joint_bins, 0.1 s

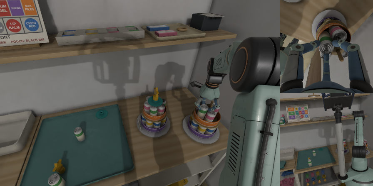R joints 39 24 92 0 54 56, 401 -346 218, 0 -9 -100, -9 -99 9, 39, tips 0 -27 146, 24 13 147, -24 14 146. Torso joints 287. Base. Camera 52 178 730, 72 -29 -63, -37 -93 0

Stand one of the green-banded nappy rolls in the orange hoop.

128 128 128 128 128 128 43 128 124 129 133 131 130 124 131 130 128 128 128 128
